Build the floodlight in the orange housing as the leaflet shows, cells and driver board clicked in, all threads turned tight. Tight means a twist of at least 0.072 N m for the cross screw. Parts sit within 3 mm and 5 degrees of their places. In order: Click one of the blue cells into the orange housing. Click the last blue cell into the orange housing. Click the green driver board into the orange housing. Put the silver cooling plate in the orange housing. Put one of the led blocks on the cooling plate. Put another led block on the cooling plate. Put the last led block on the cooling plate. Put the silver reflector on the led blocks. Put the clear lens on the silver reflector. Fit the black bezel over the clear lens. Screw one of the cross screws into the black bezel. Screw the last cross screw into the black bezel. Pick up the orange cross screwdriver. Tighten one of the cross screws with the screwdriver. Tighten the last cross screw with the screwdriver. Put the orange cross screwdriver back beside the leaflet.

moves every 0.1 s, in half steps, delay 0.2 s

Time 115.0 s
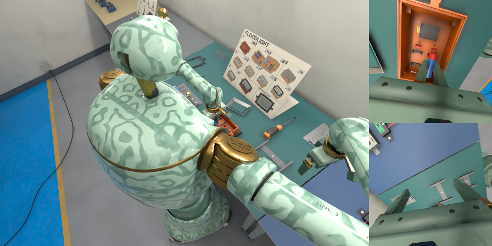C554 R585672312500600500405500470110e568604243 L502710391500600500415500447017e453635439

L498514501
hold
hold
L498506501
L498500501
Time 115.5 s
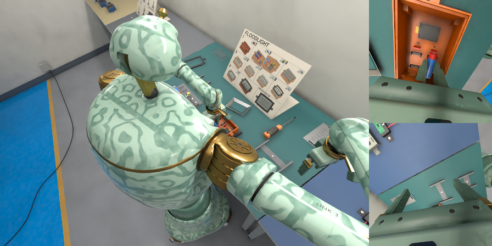C554 R585672312500600500405500470110e568604243 L503712391500600500415500447017e452636439

hold
hold
L500500500500498500510
L500500500500498500504
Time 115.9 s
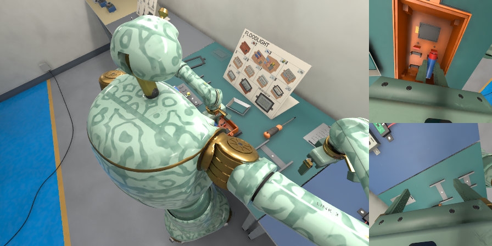C554 R585672312500600500405500470110e568604243 L502712391500600500415500447017e452636439

L499500498
hold
hold
hold
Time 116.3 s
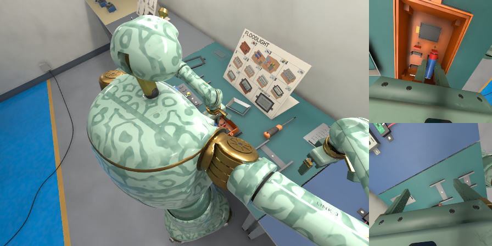C554 R585672312500600500405500470110e568604243 L502712391500600500416500447021e452636439

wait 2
L500474500e500490504
L498446501
L492426506
L484420517500500500503
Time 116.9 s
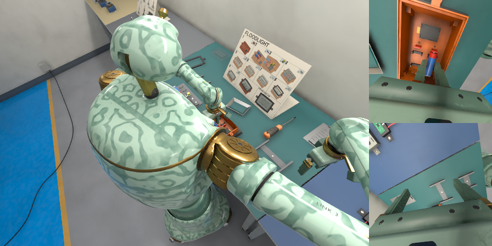C554 R585672312500600500405500470110e568604243 L502708391500600500416500446021e452635439

L466444543
L448478571
L438496583
L436500584
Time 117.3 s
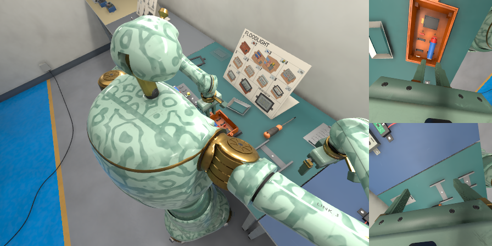C554 R586672312500600500405500470110e568604243 L497695398501600500415501447024e448625445

L438500583
L438500583
L438500583
L436500584
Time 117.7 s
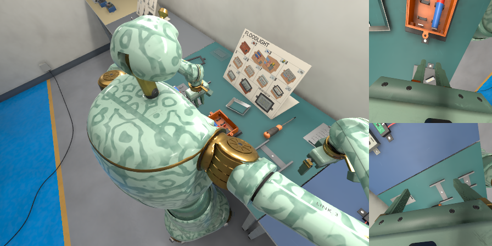C554 R585672312500600500405500470110e568604243 L484695416501600500415501447024e425622451

L437498581
L438498583
L440500582
L438500583
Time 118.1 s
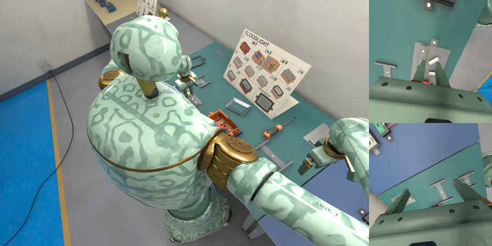C554 R585672312500600500405500470110e568604243 L470695435501600500415500447024e404620450

L436500584
L439504581
L450520568
L460536553
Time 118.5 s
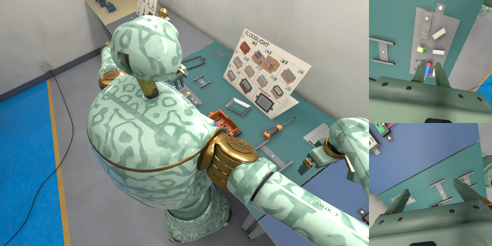C554 R585672312500600500405500470110e568604243 L456695453500600499415500447024e389618447

L476546531
L491546512
L498528501503502501500
hold
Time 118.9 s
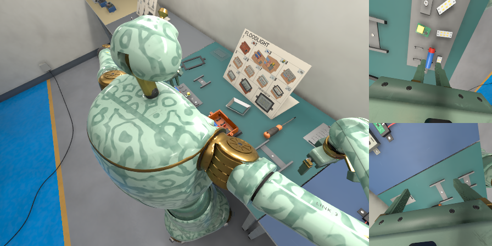C554 R585672313500600500405500470110e568604243 L449703463500600499415500447024e385620445

hold
L500500500
L500502500500500500496
L501514502
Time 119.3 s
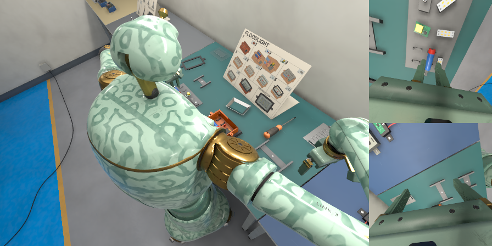C554 R585672312500600500405500470110e568604243 L449706463500600500415500447024e386621445

L501528502
L501532502
L501528502
L500518500
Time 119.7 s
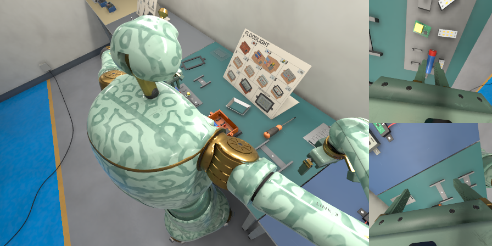C554 R585672312500600500405500470110e568604243 L449710463500600500415500447020e387623445

hold
hold
L499498498499498498480
hold
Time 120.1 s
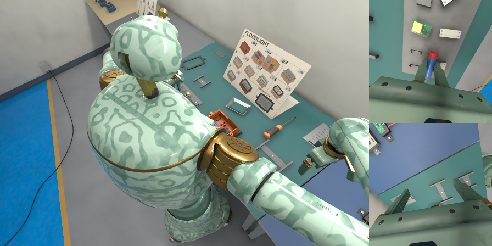C554 R585672312500600500405500470110e568604243 L449713463500600500415500447020e388624445

L500500500500500500500
hold
hold
hold
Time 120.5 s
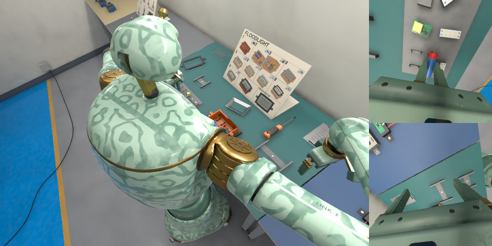C554 R585672312500600500405500470110e568604243 L449713463500600500415500447017e388624445

L499472498
L503442496
L514422483
L529420466
L549440444e523480513
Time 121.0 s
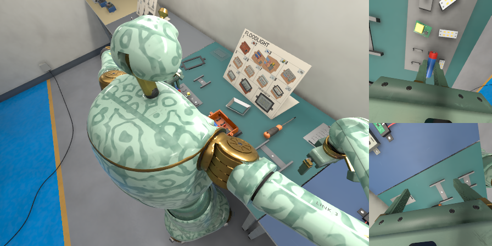C554 R585672313500600500405500470110e568604243 L450707463500600500415501447017e386622445

L565468427e547492520
L571488421e564504522
L575496419
L573500420
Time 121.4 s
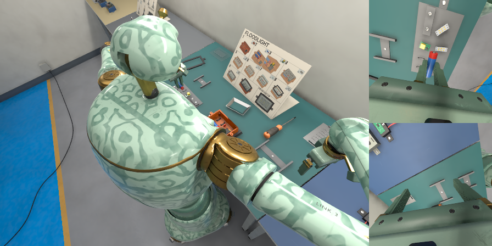C554 R585672312500600500405500470110e568604243 L458695454500600501415501447017e391618447

L572500418
L574498417
L575498416
L573498420
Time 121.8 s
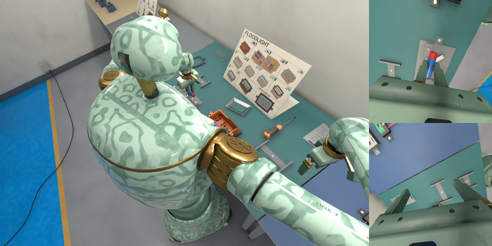C554 R585672313500600500405500470110e568604243 L476694434500600500415500447017e408621451

L572498418
L572500418
L574500417
L569504422
